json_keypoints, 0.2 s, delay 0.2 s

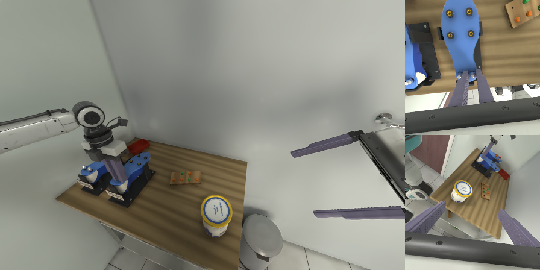R 424 -170 271, 8 78 -62, 91 20 36, 128. L 418 406 121, 0 0 -100, -4 -100 0, 18. Base. Camera 156 21 542, 81 20 -55, 24 -97 0
{"right": {"points": [414.1, -263.4, 345.9, 356.4, -184.7, 244.2, 491.2, -155.6, 297.9]}, "left": {"points": [417.9, 406.1, 240.9, 416.8, 387.1, 120.9, 418.5, 425.4, 120.9]}, "base": [0.0, 0.0, 0.000]}

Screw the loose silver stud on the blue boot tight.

{"left": {"points": [418.0, 406.3, 241.1, 427.0, 389.5, 121.1, 408.3, 422.9, 121.1]}, "base": [-0.1, 0.0, 0.000]}
